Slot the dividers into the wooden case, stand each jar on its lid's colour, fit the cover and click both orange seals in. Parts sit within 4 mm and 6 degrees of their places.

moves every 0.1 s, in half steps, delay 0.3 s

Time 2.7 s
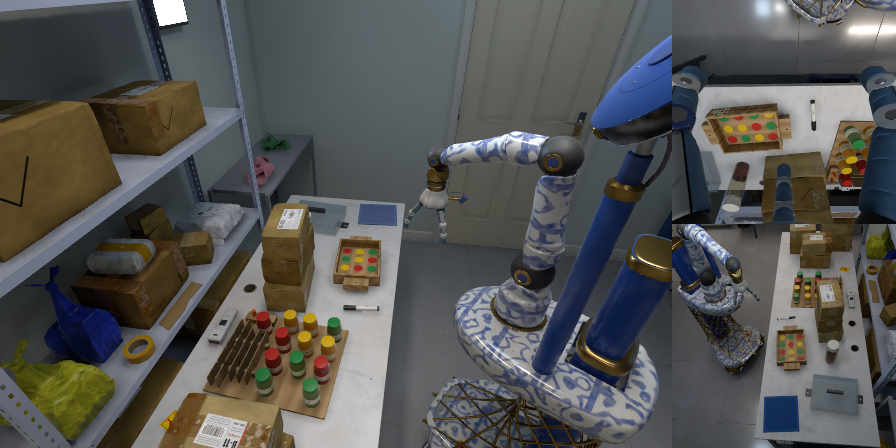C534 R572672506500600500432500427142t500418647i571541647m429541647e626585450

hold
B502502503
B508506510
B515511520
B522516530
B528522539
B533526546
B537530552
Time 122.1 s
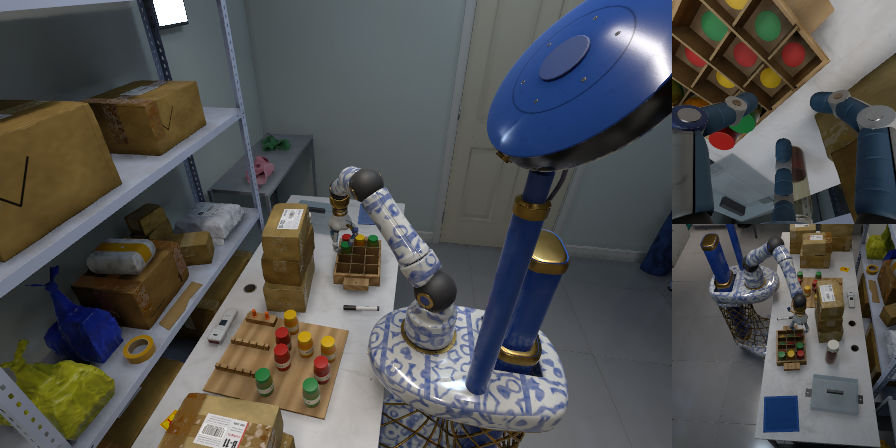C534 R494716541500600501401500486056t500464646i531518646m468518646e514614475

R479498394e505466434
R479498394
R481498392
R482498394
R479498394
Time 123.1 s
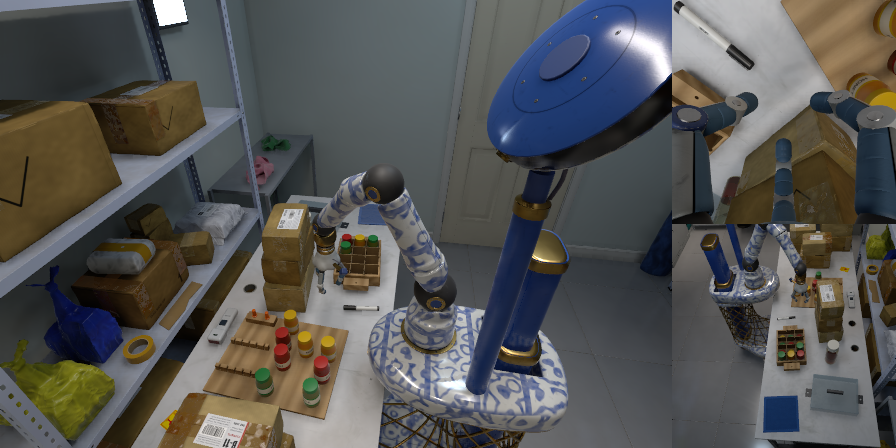C534 R482714482500600501401500486056t500464646i531518646m468518646e521594440

R407512474
R405522492e429544494
R414532504e431548498
R439536507
R465534507
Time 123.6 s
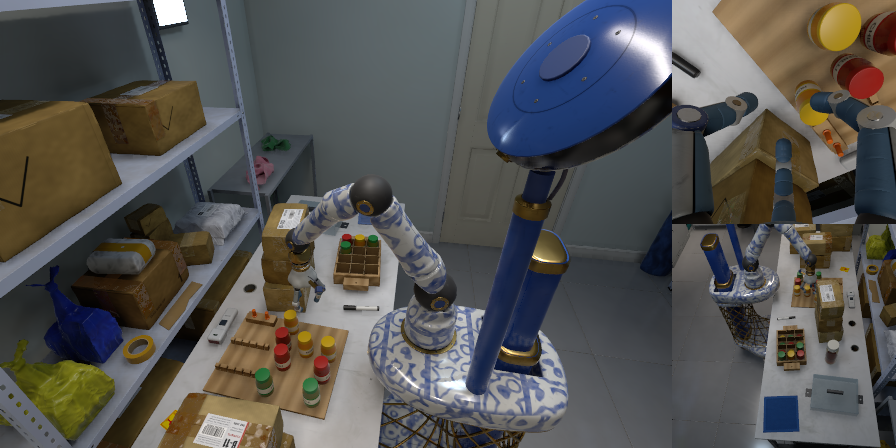C534 R462716467501600500401501486056t500464646i531518646m468518646e514598433

R486520506
R496506504
hold
hold
R501512499
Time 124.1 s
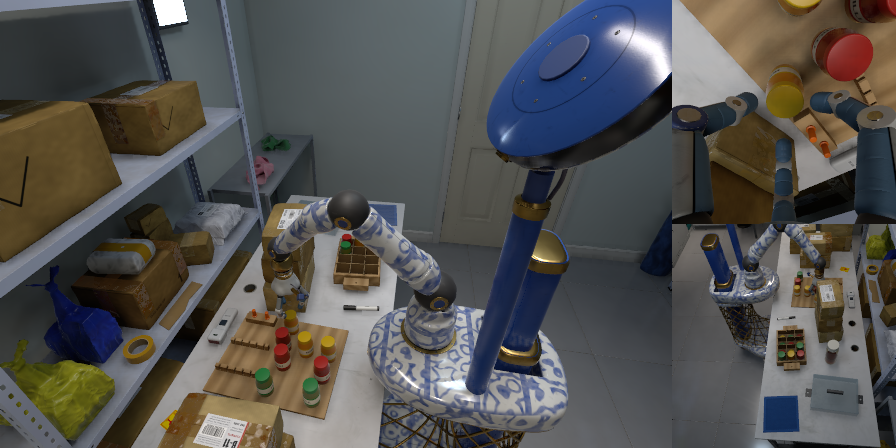C534 R450724468501600500401501486056t500464646i531518646m468518646e501607433

R500524497
R500530497
R500530500
R500524500
R500514500
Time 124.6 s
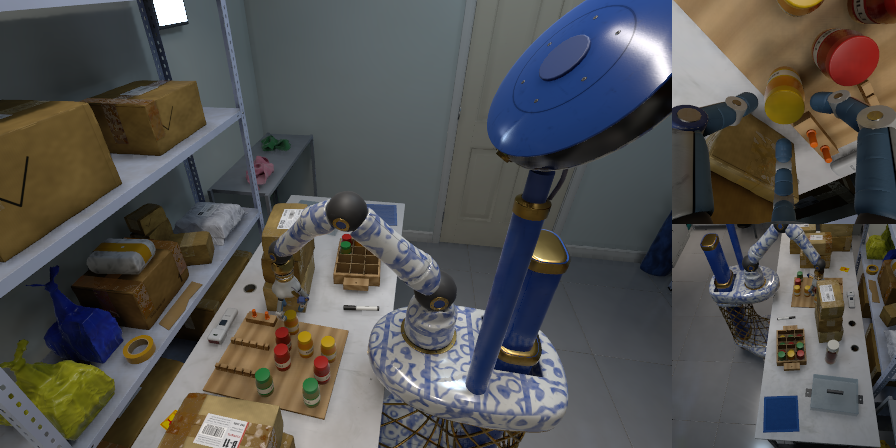C534 R450727467500600500401500486056t500464646i531518646m468518646e500609434

R500506500
hold
hold
hold
Rt500505500i496498500m505498500
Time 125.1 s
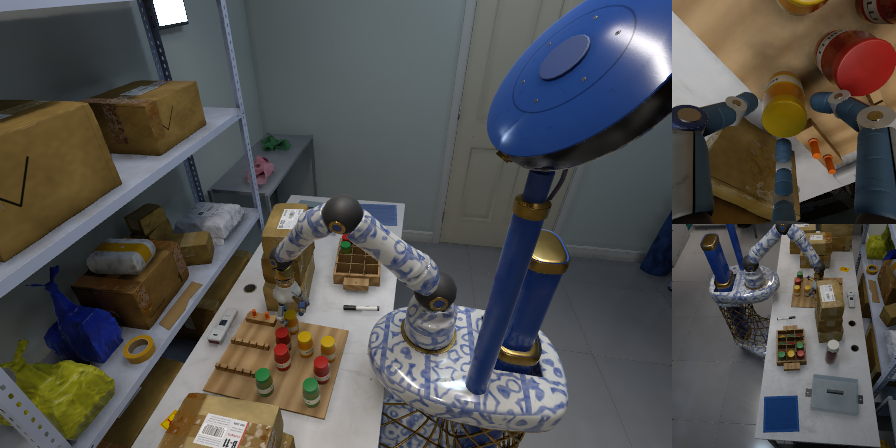C534 R450732467500600500401500486056t500464646i531518646m468518646e497611435

Rt500510500i491495500m509495500
Rt500511500i491495500m510495500
Rt500509500i491495500m509495500
Rt500503499i496498499m504497498
Rt500508496i489493495m511493494
Rt500514493i481489490m518489490
Rt500515494
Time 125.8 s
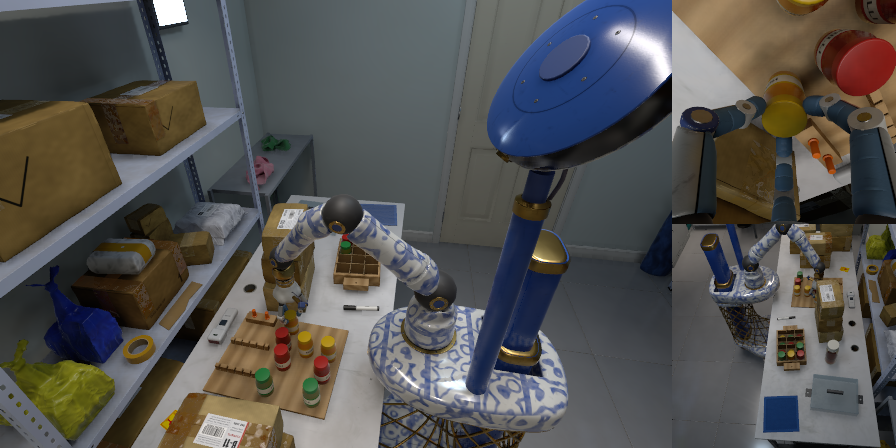C534 R450732467500600500401500486039t500473647i524514647m476514647e497611435

R501488499t500514494i483490491
R501470499
R508452500
R524440499
R547438499
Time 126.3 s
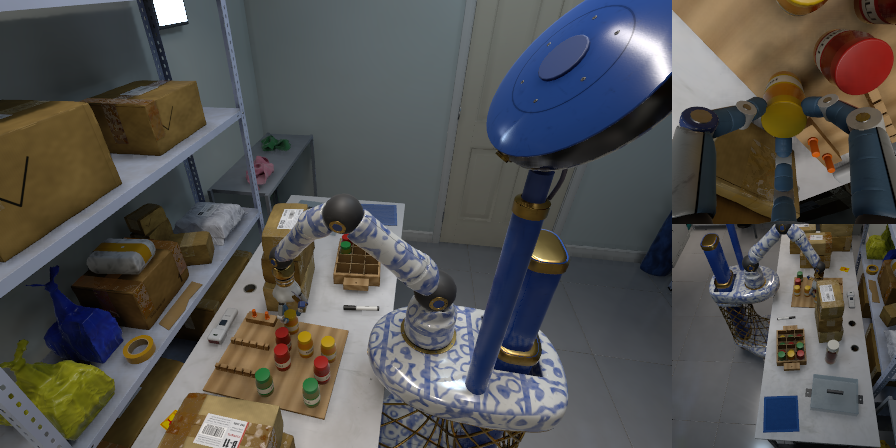C534 R450730467500600500401500486037t500473646i523513646m477513646e497611435

R572444499
R588456506
R592464519
R587470537
R576476557
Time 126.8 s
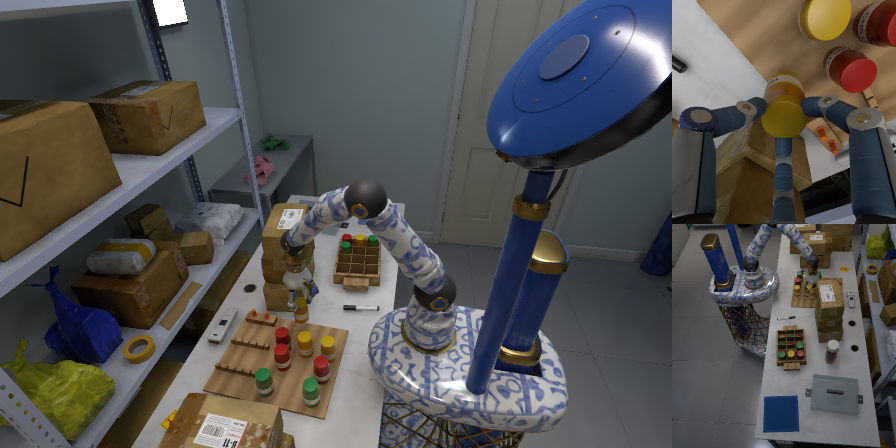C534 R463715467500600500401500486037t500474646i523513645m477513646e511600433

R563478575
R553480585
R548482591e500504525
R542484594
R539484594
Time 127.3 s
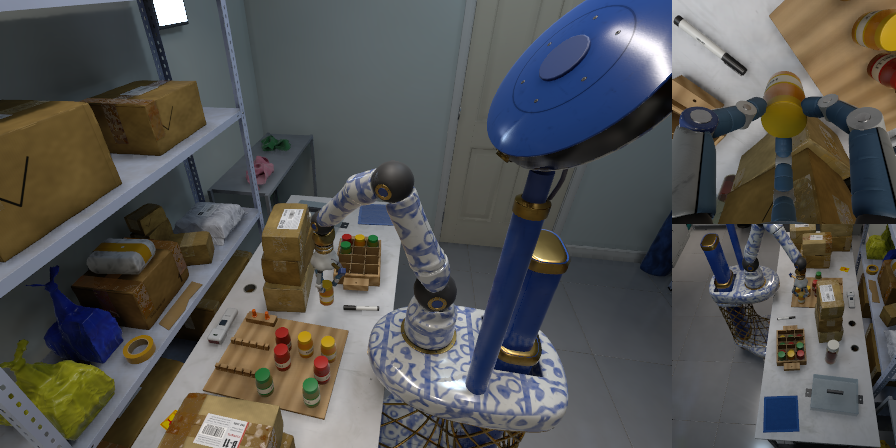C534 R483708481500600500401499486037t500474646i523513645m477513646e526592437

R538484595
R536486594
R536486594
R535486595
R535486595
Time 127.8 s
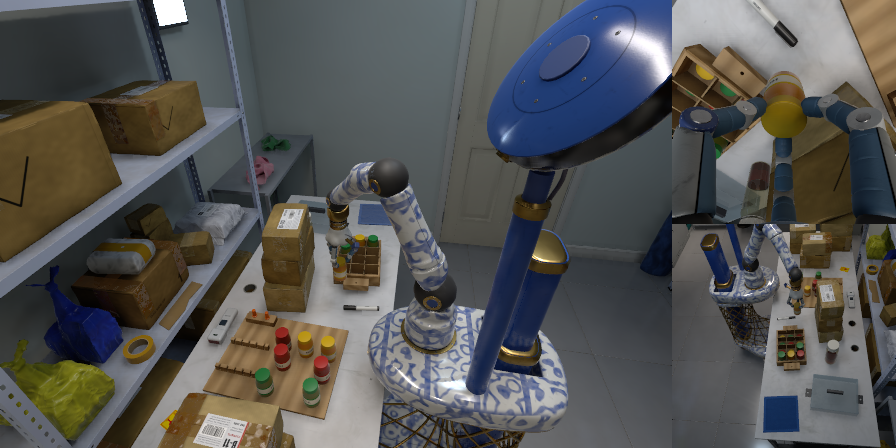C534 R495704507500600499401500486037t500474646i523513645m477513646e525594447

R535488595
R535490595
R535494595e490538561
R535498595
R532508589
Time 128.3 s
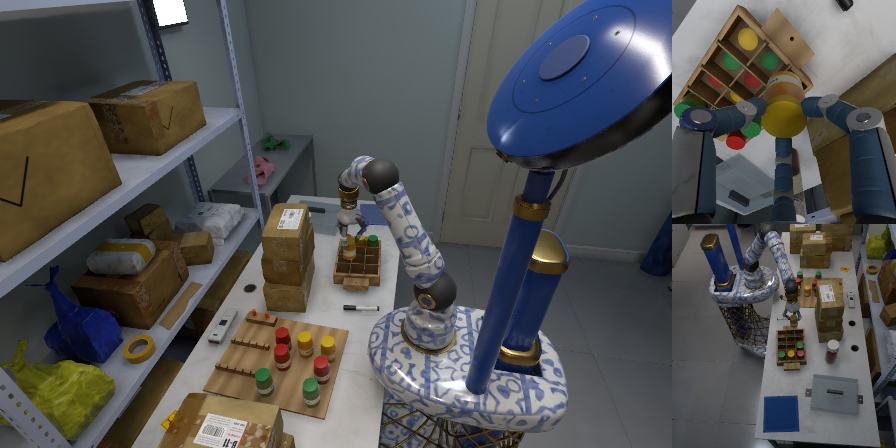C534 R505701533500600499401500486037t500474646i523513645m477513646e522601462

R529518581
R524526564
R515528541
R507522518
R500510506
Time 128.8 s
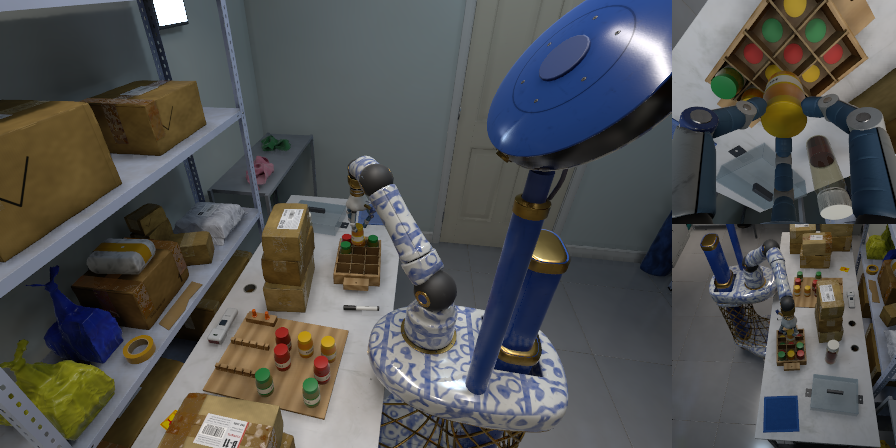C534 R513704558500600499401500486037t500474646i523513645m477513646e521613480

hold
hold
hold
hold
R500516500
R500536500
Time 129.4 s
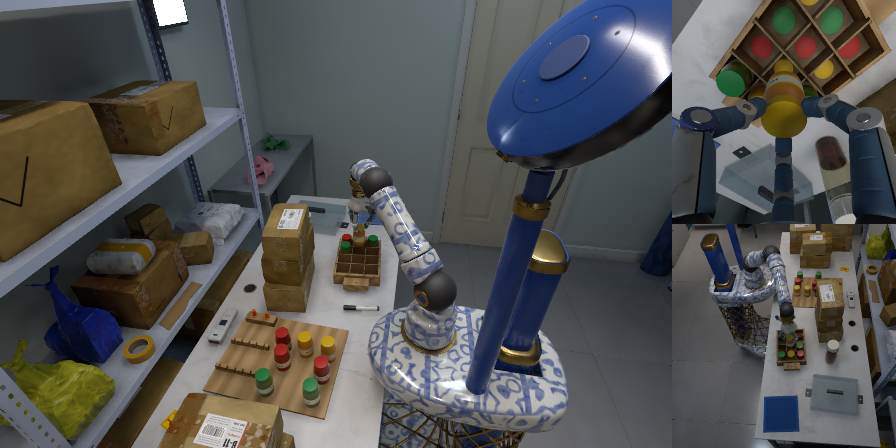C534 R515708562500600500401500486037t500474646i523513645m477513646e522618485

R500546500
R501546499
R500538500
R500532500501500499500
R500534500
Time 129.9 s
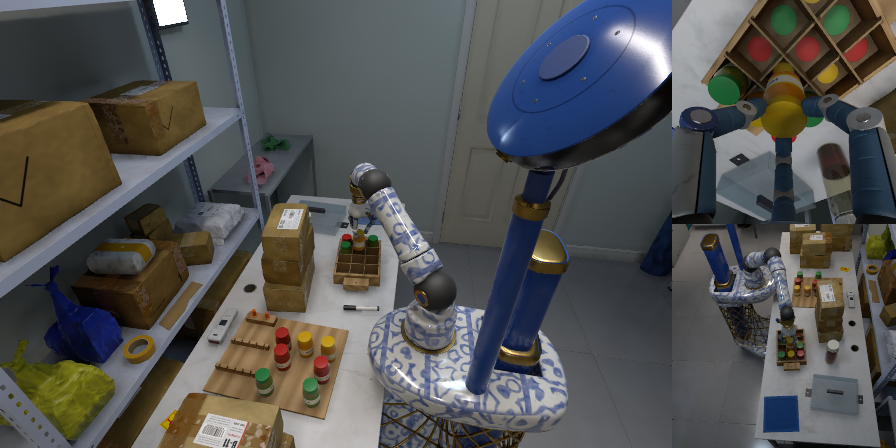C534 R515716562500600500401500486037t500474646i523513645m477513646e521620487

R500540500
R501540499
R500532500e491516506
R499522499e491514506
R500514500e497508503
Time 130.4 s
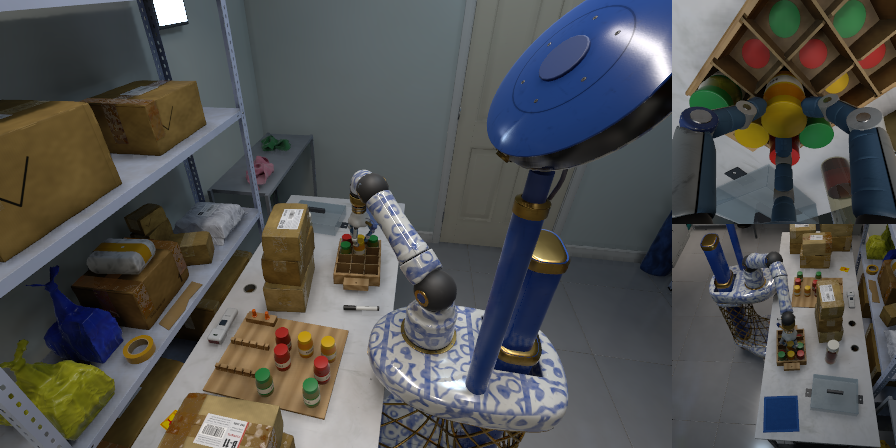C534 R515727562501600500401501486037t500474646i523513645m477513646e520625490

R501506499e499504501
R500502500
hold
R500500500
hold
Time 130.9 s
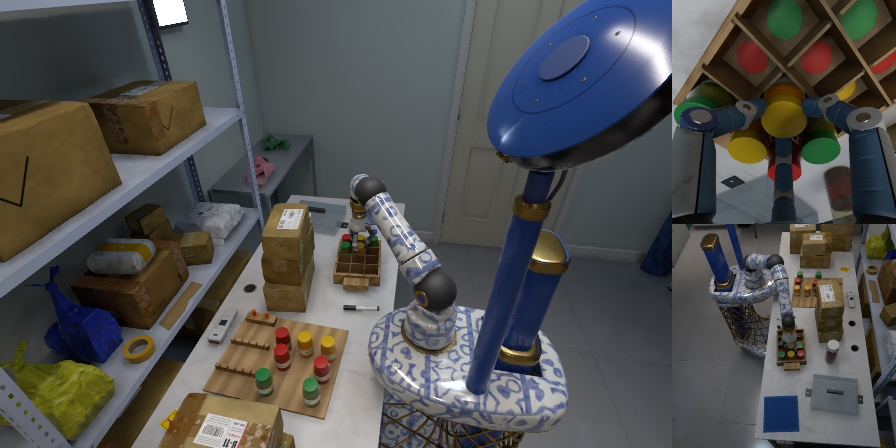C534 R515732562501600500401501486037t500474646i523513645m477513646e518628491

hold
R500504500t500507498i491495497m509494497
Rt500499500i499500500m500499500
Ri501500500m499500500
Rt500499500i501501500m499501500
Rt500498500i502501500m499501500
R500496500t500497500i502501500m498501500
R500476500t500493500i506504500m494504500
R499458496
R493446479500502500500i504503501
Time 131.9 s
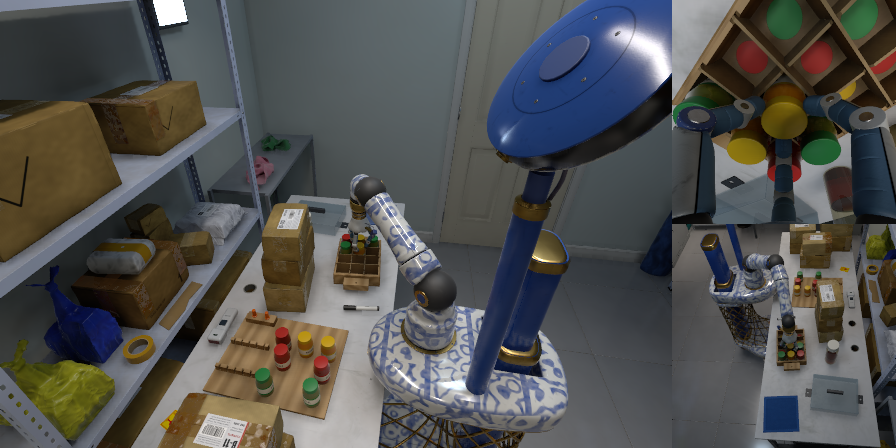C534 R515732562501600500401501486042t500471646i526514646m475514646e518628491

R485444459t500498501
R476452433500504500500
R467466412
R462478402499504501500
R462486399497504500500e488454428
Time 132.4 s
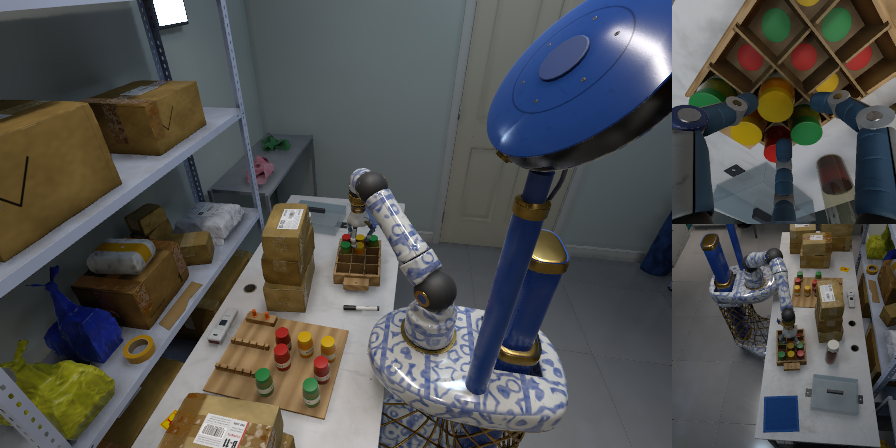C534 R513721557500600501401500487056t500464646i531518646m469518646e519620485

R462492399499504499500
R460496399499504499500
R461496398497504500500
R461498398
R460498399499504499500
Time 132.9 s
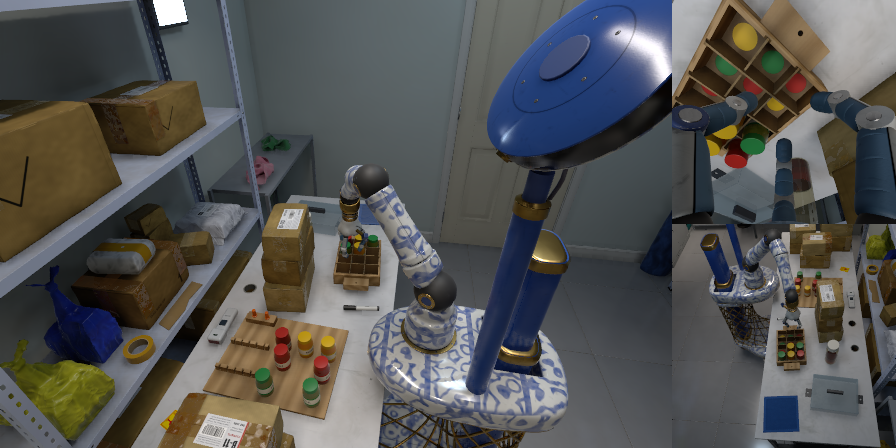C534 R503716531500600501400500491056t500464647i531518647m469518646e516606465

R460498399
R460498399499504501500
R458498401499504501500e507484445
R457498402497504500500e503490446
R452498401497504500500
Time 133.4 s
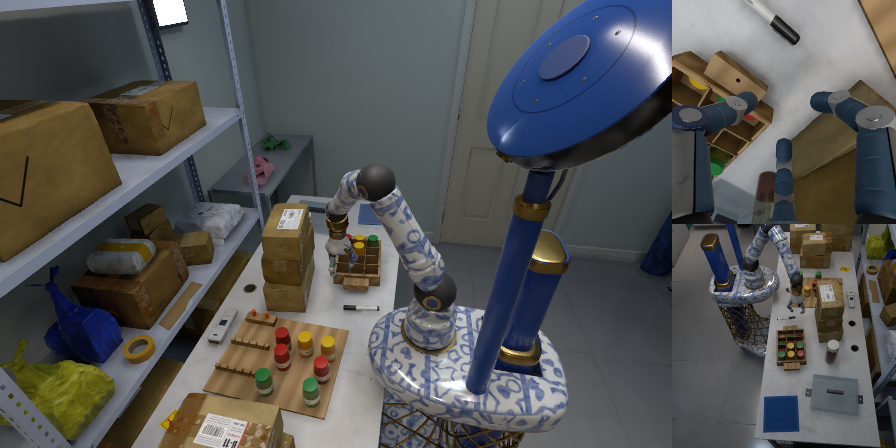C534 R492715503501600501400501495056t500464647i531518647m469518646e518598448

R448498405
R441498409499504501500
R431498419
R423500427497504500500
R416506434
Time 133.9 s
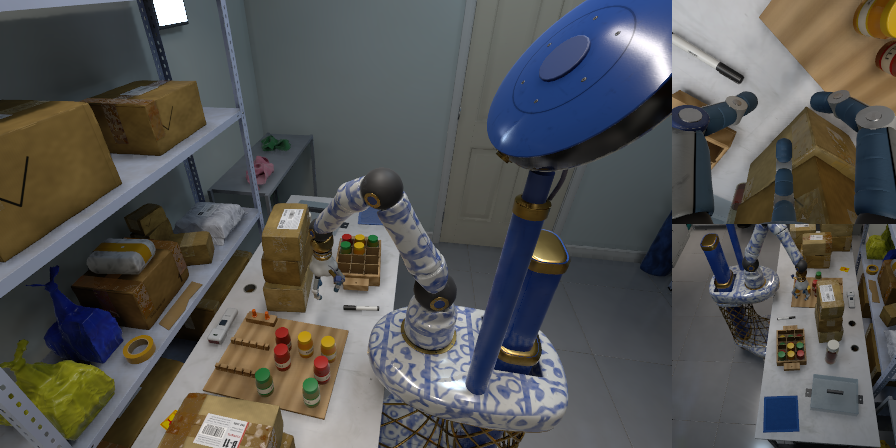C534 R479714476500600501400500498056t500464647i531518647m469518646e520595434

R411512439499504501500
R417520447
R425530456499502501500
R448536470499502501500
R472534483
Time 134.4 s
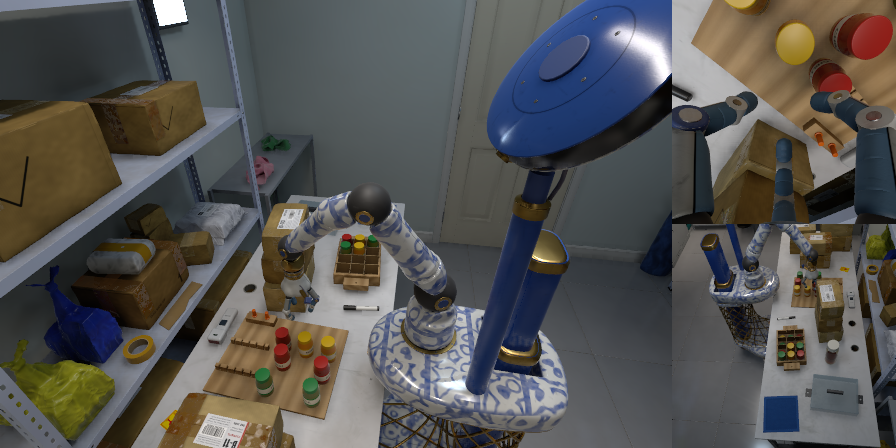C534 R458716456501600500400501502056t500464647i531518647m469518646e511600424

R487520493
hold
hold
hold
R501512501
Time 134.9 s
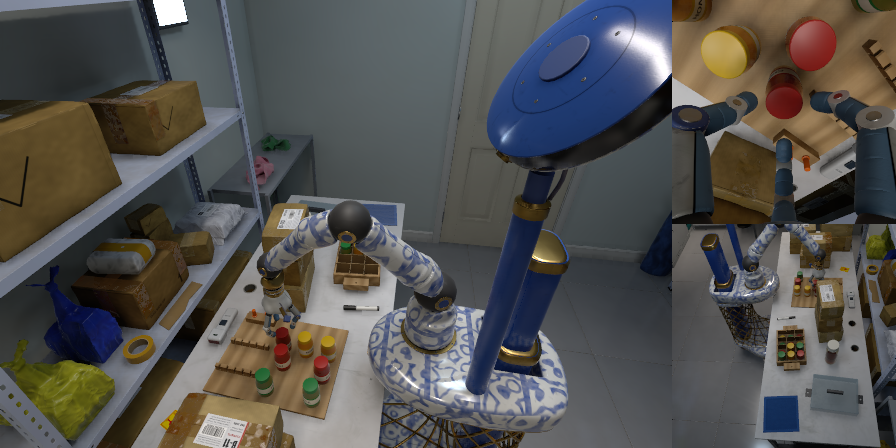C534 R445723448500600500400500504056t500464647i531518647m469518646e501608421

R501524501e486512494
R499530501
R500532500
R501524501
R501516501
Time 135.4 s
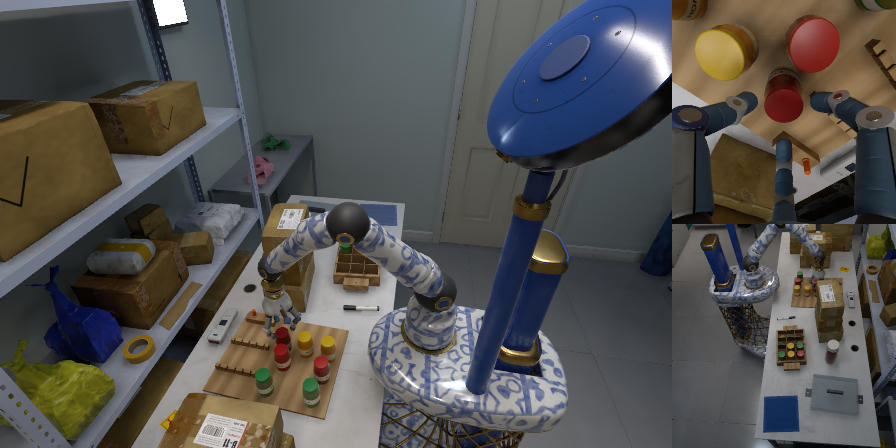C534 R445726448500600500400500504056t500464647i531518647m469518646e499609421

hold
hold
hold
hold
hold
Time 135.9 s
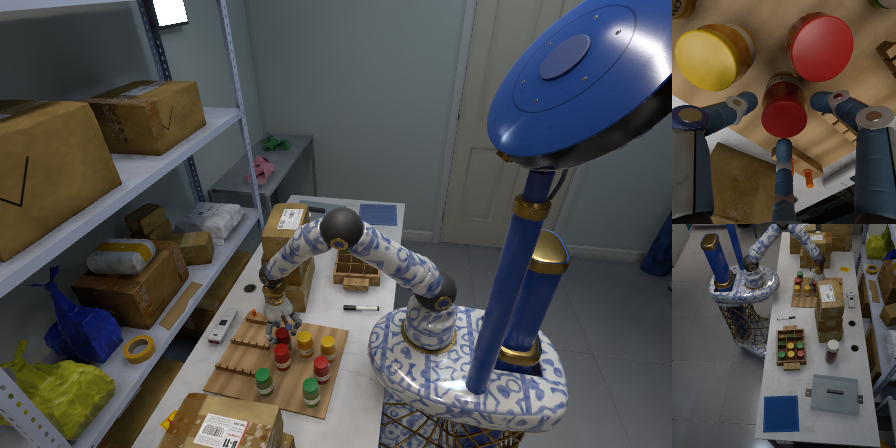C534 R445732449500600500400500504056t500464647i531518647m469518646e496612421

R500500500t500506500i495497500m504498501
Rt500512500i490494500m509495501
Rt500513500i489494500m510494501
Rt500506500i495497500m506496500
Rt500502499m502499499
Rt500508497i491494496m509495496
Rt500515494i483490492m517490492
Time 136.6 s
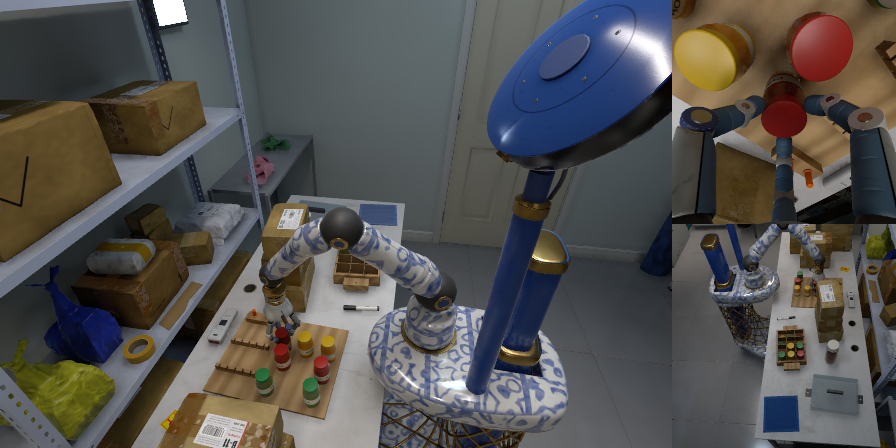C534 R445732449500600500400500504040t500473647i525514647m475515647e496612421

Rt500519492i478487489m522487489
R500488500
R500468500
R507450507
R520438517
R537438534500498500500
R558448550501496499500
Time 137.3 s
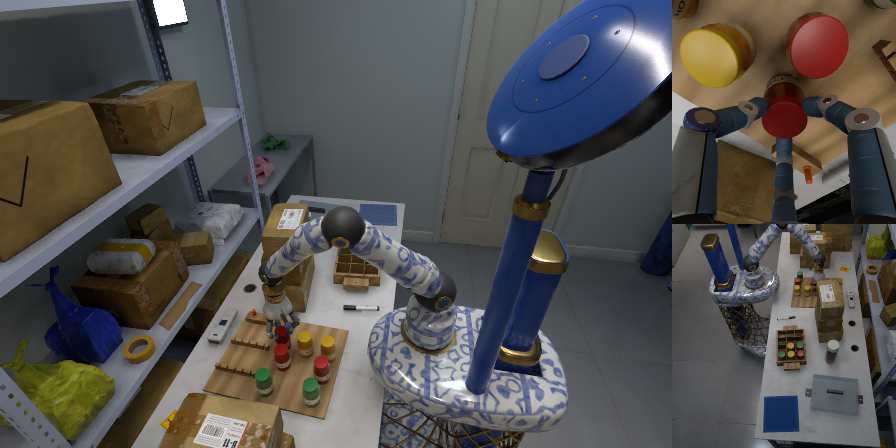C534 R445729449500600500400500504037t500474647i523514647m477514647e498610421

R573458557501496499500
R583466556
R586474556500496500500
R586478558
R580480564500498497500
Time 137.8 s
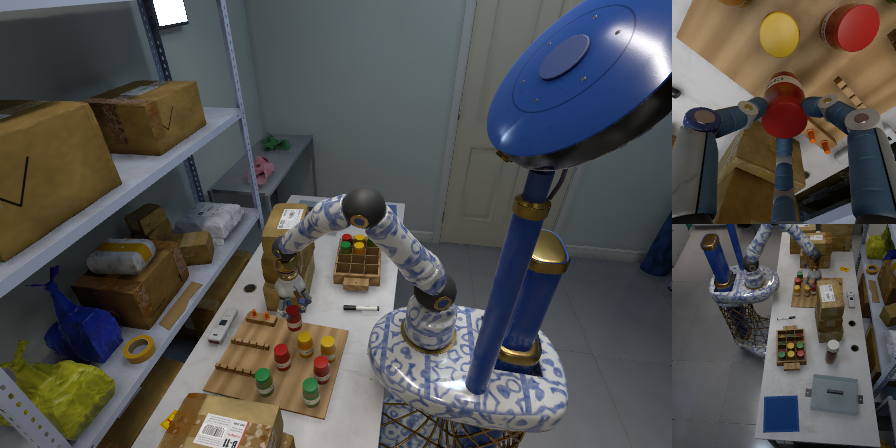C534 R457715459500600500400500502037t500474647i523514647m477514647e511599426

R572482573500496497500
R566484581501496499500
R562484585501496499500e510498524
R557484587
R553484588501498499500
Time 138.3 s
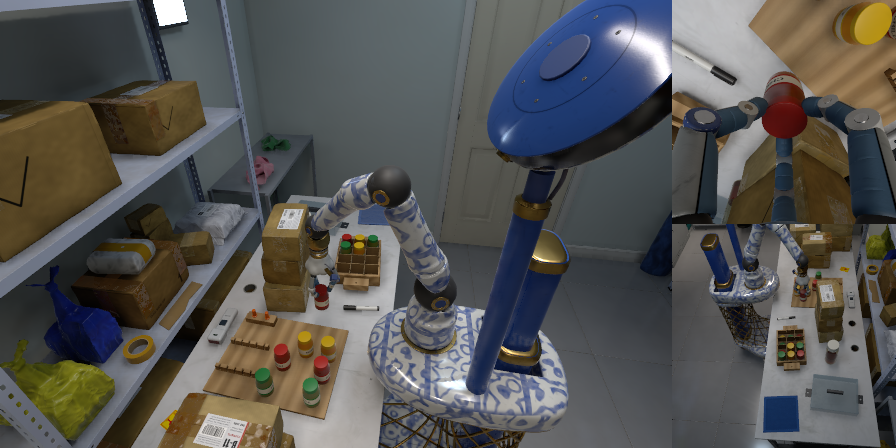C534 R480709476499600499400499498037t500474647i523514647m477514647e525592434

R553484591501496499500
R553486591501496499500
R552486589501496499500
R550486588
R552486589501498499500
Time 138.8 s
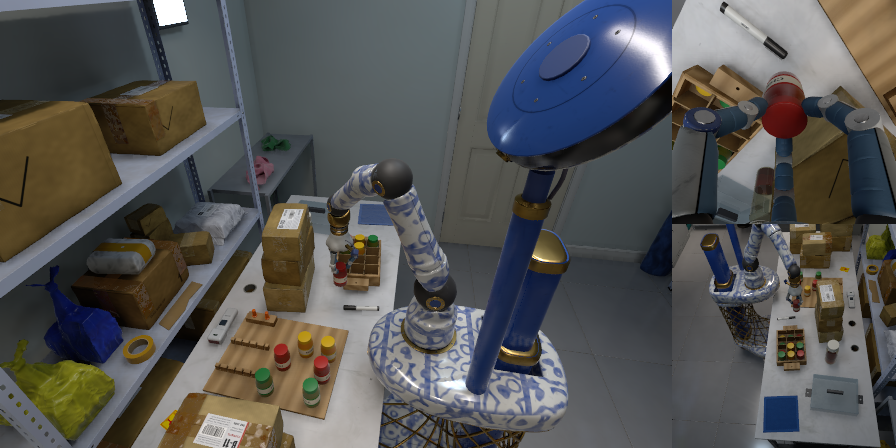C534 R496704500499600500400499495037t500474647i523514647m477514647e526592443

R550488591501496499500
R550490591i480486489
R550490591501498501500e493530558
R550494591503496500500
R550500591501496499500
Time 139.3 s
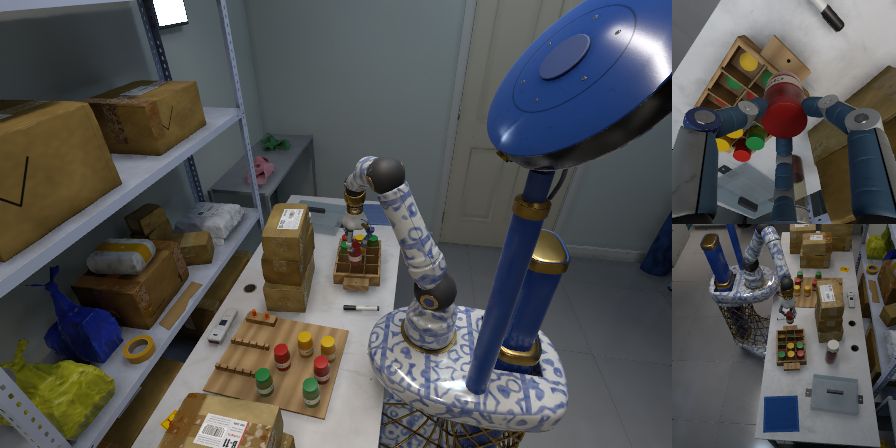C534 R510701525500600499400500491037t500474647i523514647m477514647e524597456

R549508587501496499500
R545518579
R532526561501498501500
R520530540501498501500
R511524520
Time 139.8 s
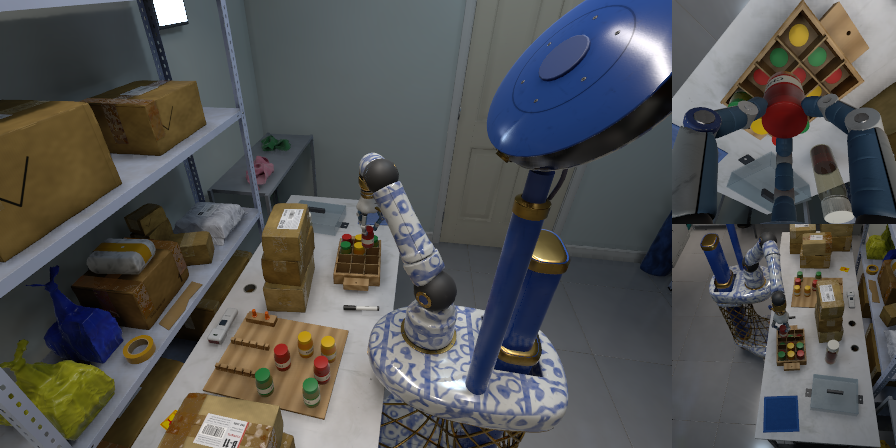C534 R524701550500600499401500488037t500474647i523513647m477514647e524607475

R504510507
hold
hold
hold
hold
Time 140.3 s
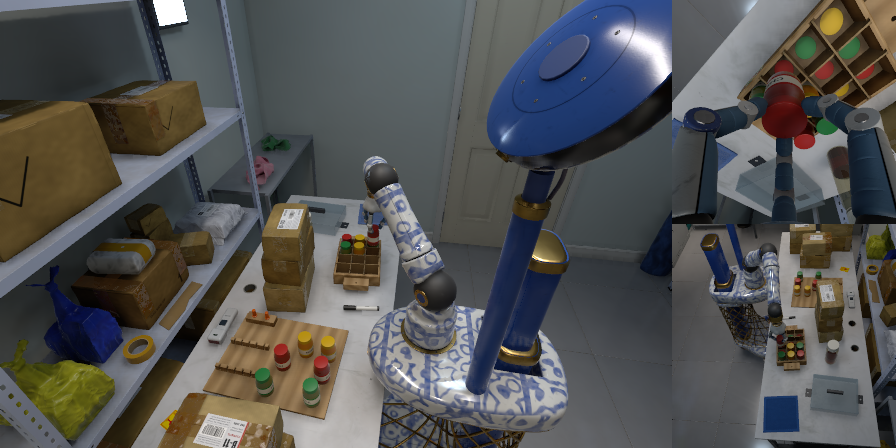C534 R529708560500600500401500487037t500474647i523513647m477514647e526615485

R500516500
R500536500500500503500
R500546500
R501544499
R499538499
R500532500
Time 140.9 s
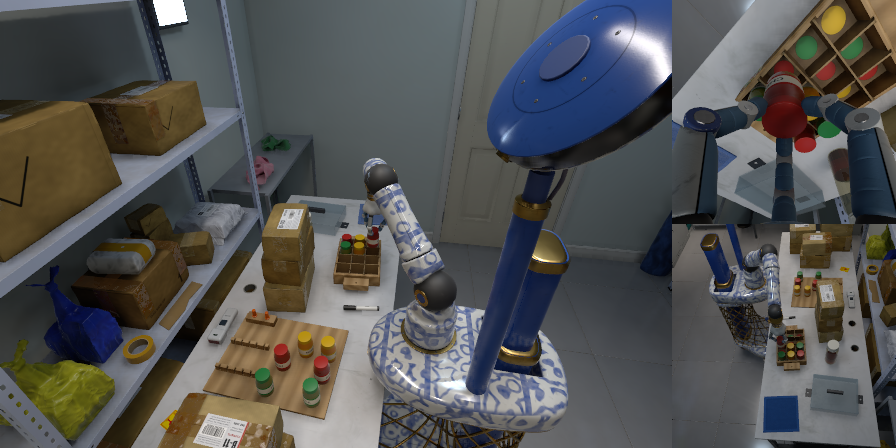C534 R529712560499600500401499487037t500474647i523513647m477514647e526616486

R500536500e490518510
R500542500
R500538500i479488489
R503532500
R501522499
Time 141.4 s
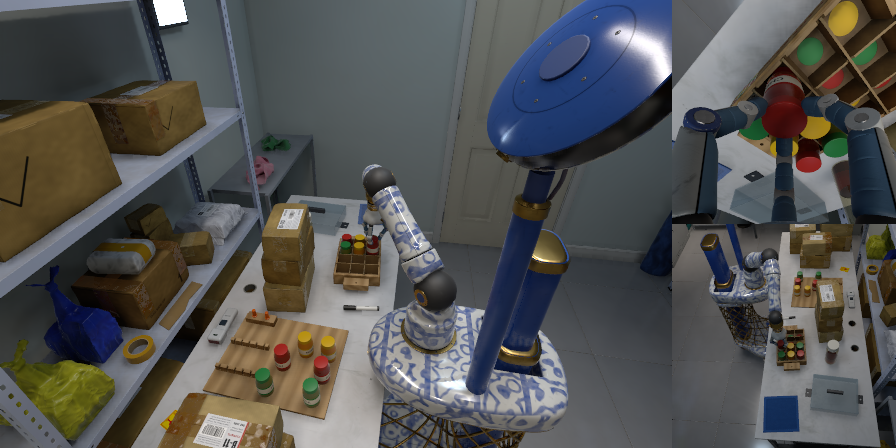C534 R529723560499600500401499487037t500474647i523513647m477514647e524621489

R499514499
R499506499
R500502500
hold
hold
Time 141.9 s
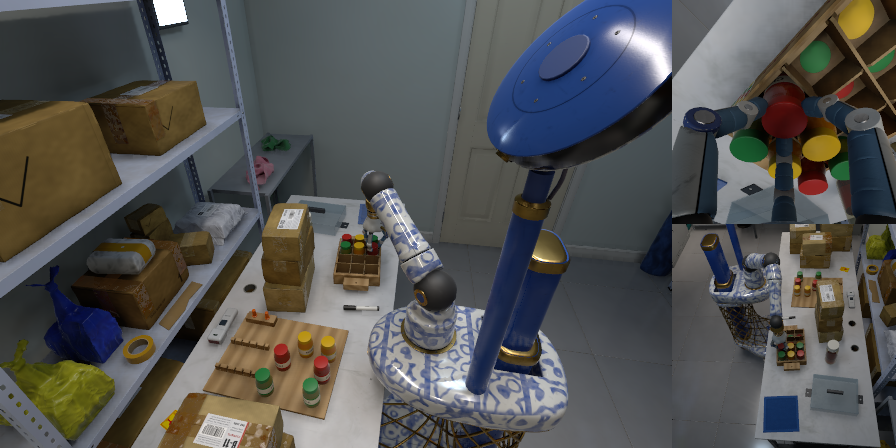C534 R529731560499600500401499487037t500474647i523514646m477514647e524624492

R500502500t500513495i484490493m516490493
R500504500t500504499i494496498m506497498
Rt500499500i501500500m499500500
Rt500499500i501501500m499501500
R500502500t500498500i501501500m499501500
R500496500t500498500i502501500m498501500
R500478500t500494500i505502500m496502500
R499460496t500492500i507504500m493503500
R490448482i505503500m495503500
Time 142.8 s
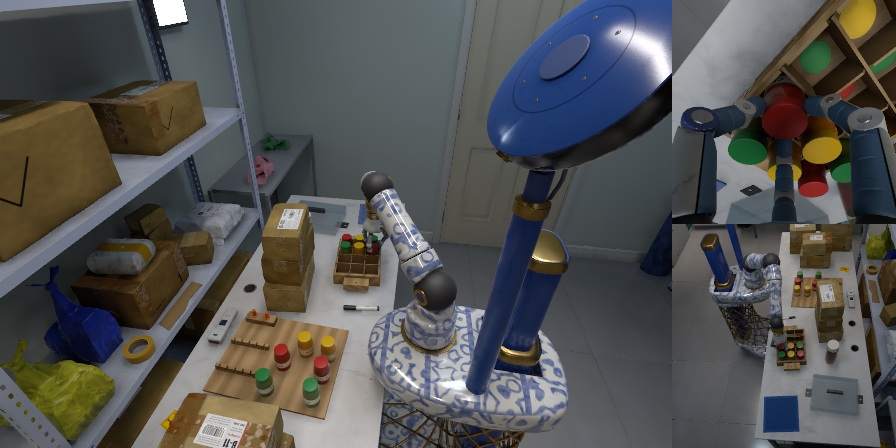C534 R529732560499600500401499487042t500472647i525515647m474515647e524625492

R480444466i503501500
R468452442
R458464421e481450432
R451476411e479454428
R448486408e485458431
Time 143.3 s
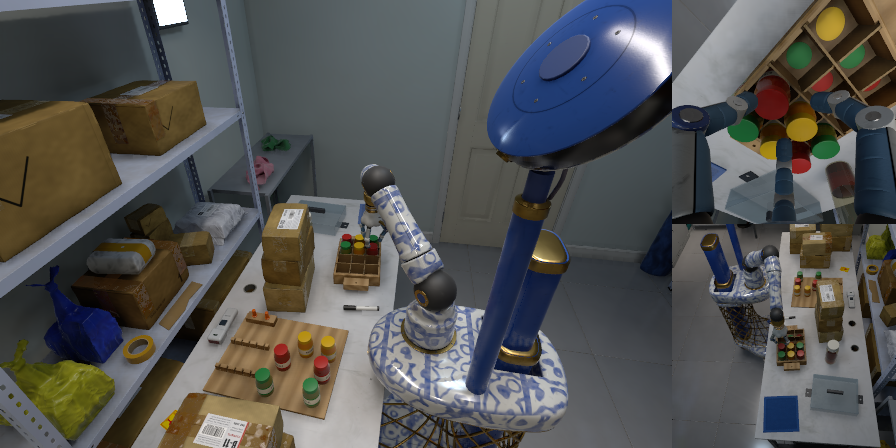C534 R526720554499600500401499487057t500464647i531518647m468519647e524617486

R448492408
R448494408
R448496408
R448498408
R448498408
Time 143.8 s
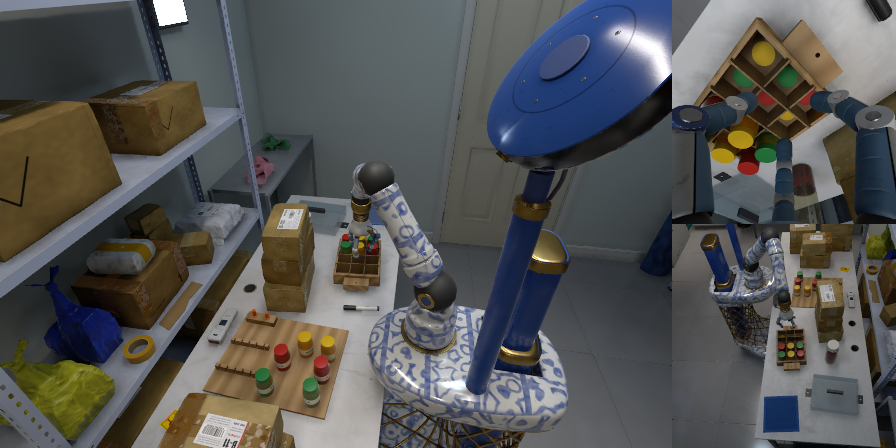C534 R512715530499600501401499487057t500464647i532518647m468519647e520604467

R447498409
R448498408e498486443
R448498408
R448498408
R448498408
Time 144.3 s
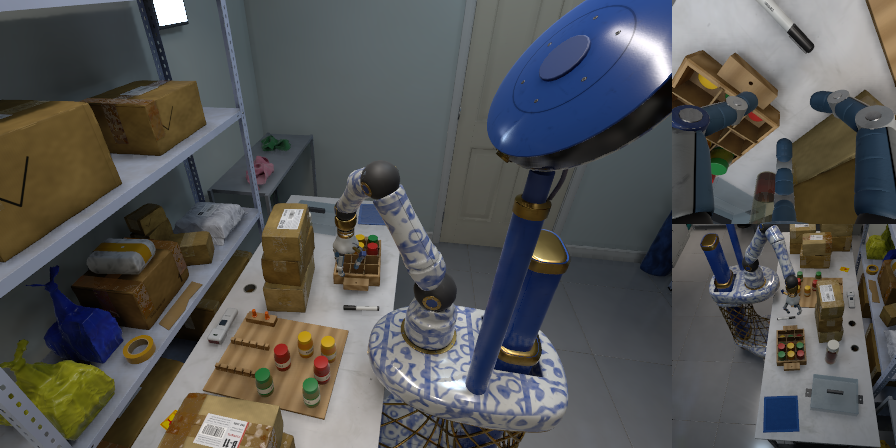C534 R498715504499600501401499487057t500464647i532518647m468519647e520597450

R448498408
R448498408
R448500408
R448502408
R448506408
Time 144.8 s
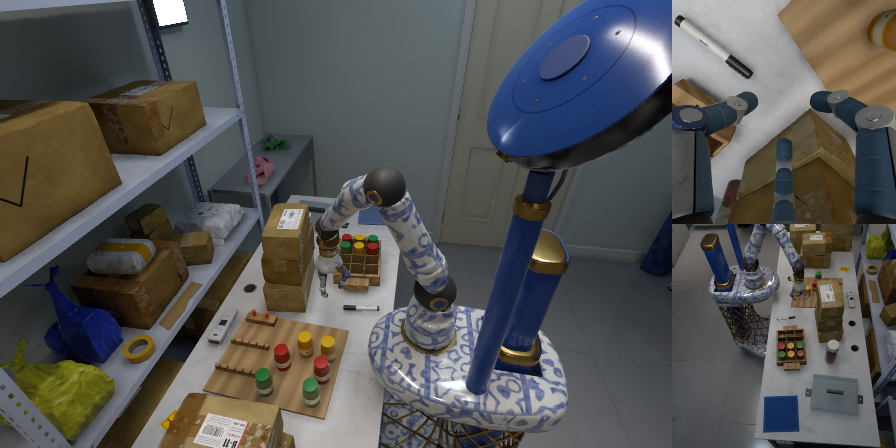C534 R484714478499600501401499487057t500464647i532518647m468519647e521594436

R450512409
R454522416499500499500e471518459
R459530428e465522462
R473534450
R485532473
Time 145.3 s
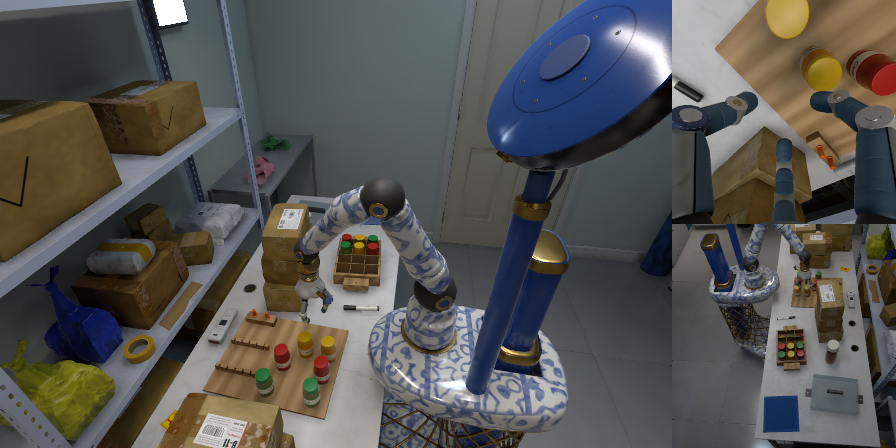C534 R470716453500600501401500487057t500464647i532518647m468519647e519595425

R493520490
R499506499
hold
hold
R500510500
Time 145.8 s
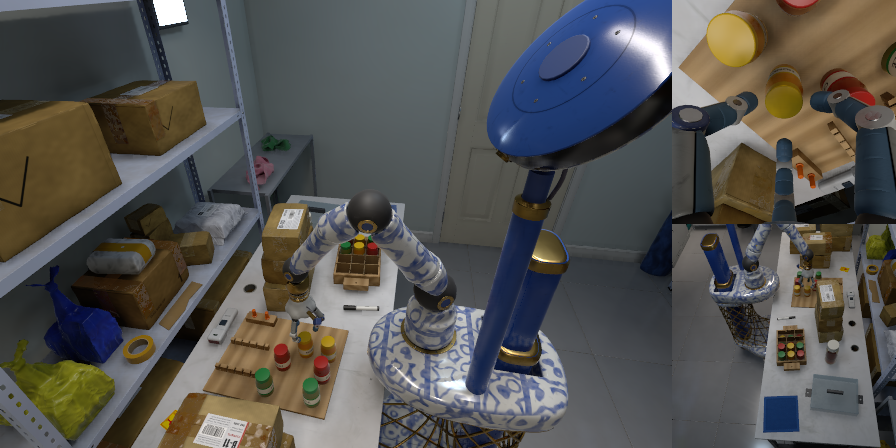C534 R464724444500600500401500487057t500464647i532518647m468519647e512600419

R501522499
R500530500
R500532500
R500524500
R501514501
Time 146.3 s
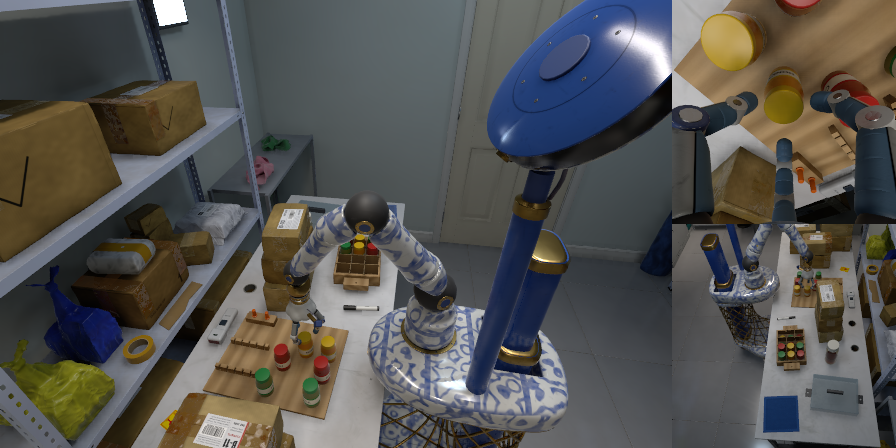C534 R464727443500600500401500487057t500464647i532518647m468519647e510601419

R500506500
R500502500
hold
hold
Rt500507500i494497500m506496500
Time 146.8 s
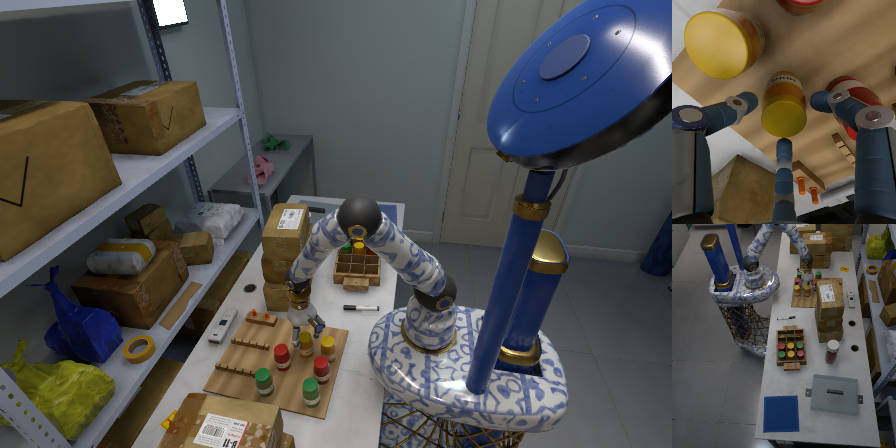C534 R464732443500600500401500487057t500464647i532518647m468519647e506603420

Rt500512500i490494500m511493500
Rt500513500i489494500m511493500
Rt500504499i495498499m505497499
Rt500507496i491495495m510494495
Rt500513493i483490491m517490490
Rt500517493i480488490m520488489
Ri481489491
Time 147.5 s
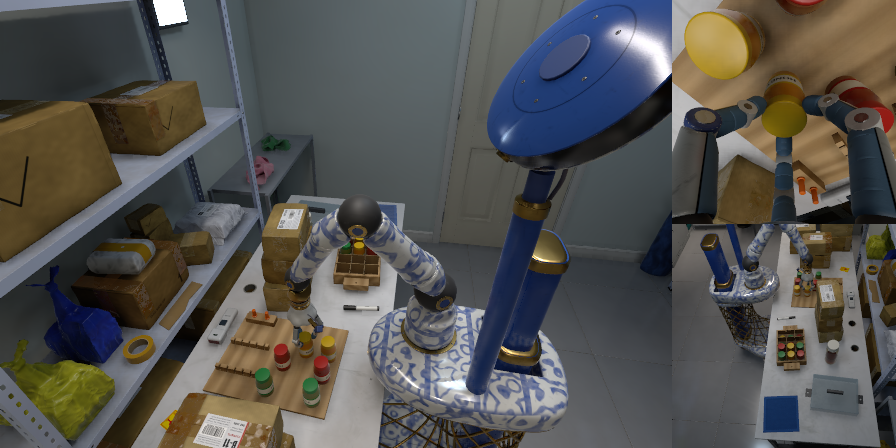C534 R464732444500600500401500487039t500473648i524514648m476514648e506603420

R500486500m519489491
R500466500
R506448509t500515494
R514436526
R524434550
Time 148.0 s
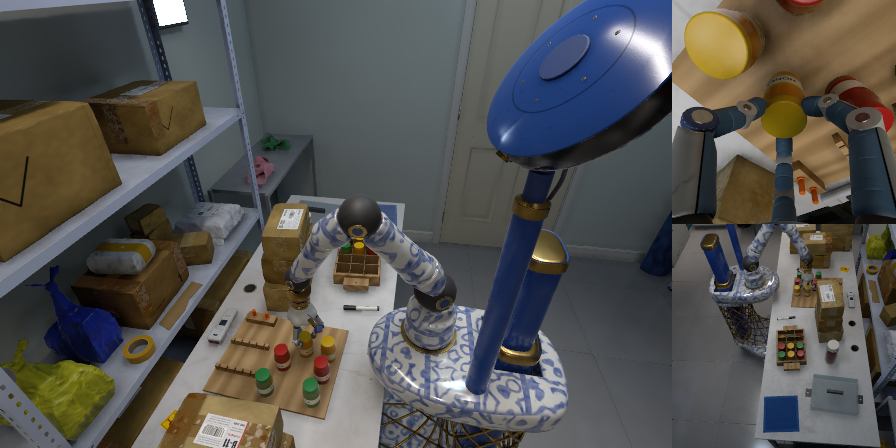C534 R464731444500600500401500487037t500474646i523513646m477514646e507603420

R534442574
R539456588
R542466594e521488530
R542470596
R539474596m518488491
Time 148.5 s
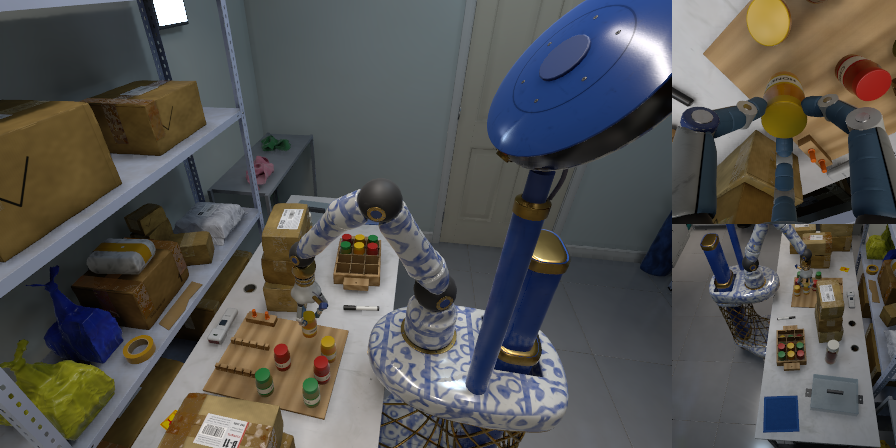C534 R469715454500600500401500487037t500474646i523513646m477514646e519595424

R536478599
R533480602
R532480603
R529480603
R528482602
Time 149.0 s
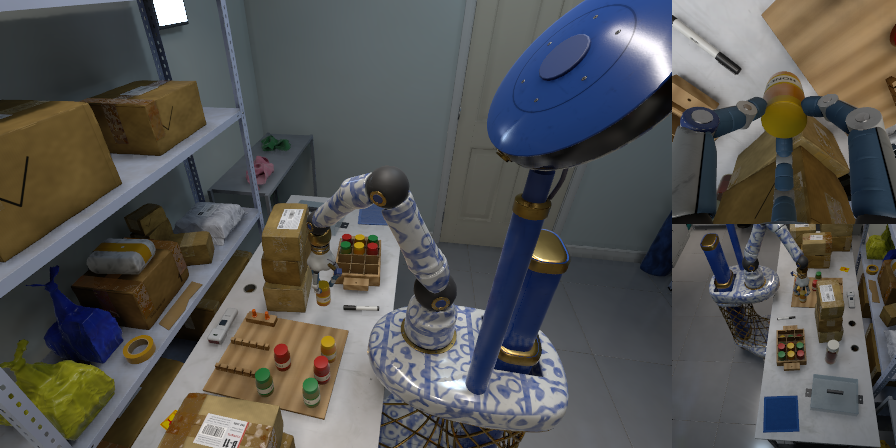C534 R480708480500600499401500487037t500474646i523513646m477513646e523593434

R526484603e476522544
R526484603
R526484603
R526488603
R526494603
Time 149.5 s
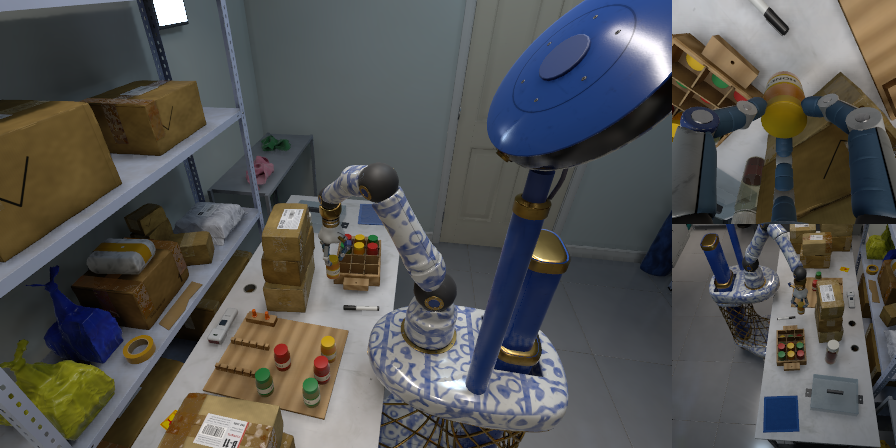C534 R488703509500600499401500487037t500474646i523513646m477513646e518597447

R525504599
R524516592
R519526574
R512530547
R506524523e490522518
